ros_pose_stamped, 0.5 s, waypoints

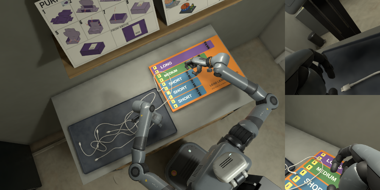R 488 -424 178, 10 49 -87, 98 -19 0, 13, tips 17 26 108, 26 67 109, 6 44 75, -13 40 67. L 484 -60 42, 3 -11 -99, 99 14 1, 9, tips 18 -29 107, 26 -64 109, 6 -43 74, -13 -40 66. Base. Camera 327 151 1508, 22 -19 -96, -78 -62 -5
right_pose: {position: {x: 0.4878, y: -0.4236, z: 0.1778}, orientation: {x: -0.745, y: -0.615, z: -0.199, w: 0.163}}
right_gripper: {position: 0.0130}
right_thumb: {thumb_x: 0.0174, thumb_y: 0.0258, thumb_z: 0.1075}
right_index: {index_x: 0.0258, index_y: 0.0668, index_z: 0.1089}
right_middle: {middle_x: 0.0056, middle_y: 0.0439, middle_z: 0.0747}
right_ring: {ring_x: -0.0131, ring_y: 0.0404, ring_z: 0.0668}
left_pose: {position: {x: 0.4837, y: -0.0596, z: 0.0417}, orientation: {x: 0.656, y: 0.753, z: -0.034, w: 0.048}}
left_gripper: {position: 0.0085}
left_thumb: {thumb_x: 0.0175, thumb_y: -0.0288, thumb_z: 0.1074}
left_index: {index_x: 0.0255, index_y: -0.0642, index_z: 0.1089}
left_middle: {middle_x: 0.0056, middle_y: -0.0435, middle_z: 0.0743}
left_ring: {ring_x: -0.0131, ring_y: -0.0403, ring_z: 0.0665}
base: {forward: 0.0000, left: 0.0000, turn_left: 0.000}

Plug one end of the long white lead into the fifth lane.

right_pose: {position: {x: 0.4879, y: -0.4234, z: 0.1778}, orientation: {x: -0.745, y: -0.615, z: -0.199, w: 0.163}}
right_gripper: {position: 0.0132}
right_thumb: {thumb_x: 0.0174, thumb_y: 0.0257, thumb_z: 0.1075}
right_index: {index_x: 0.0255, index_y: 0.0665, index_z: 0.1087}
right_middle: {middle_x: 0.0056, middle_y: 0.0439, middle_z: 0.0748}
right_ring: {ring_x: -0.0131, ring_y: 0.0404, ring_z: 0.0669}
left_pose: {position: {x: 0.4832, y: -0.0523, z: 0.0053}, orientation: {x: 0.645, y: 0.759, z: -0.066, w: 0.069}}
left_gripper: {position: 0.0082}
left_thumb: {thumb_x: 0.0176, thumb_y: -0.0287, thumb_z: 0.1074}
left_index: {index_x: 0.0255, index_y: -0.0632, index_z: 0.1089}
left_middle: {middle_x: 0.0056, middle_y: -0.0436, middle_z: 0.0740}
left_ring: {ring_x: -0.0132, ring_y: -0.0402, ring_z: 0.0666}
base: {forward: -0.0001, left: 0.0000, turn_left: 0.000}
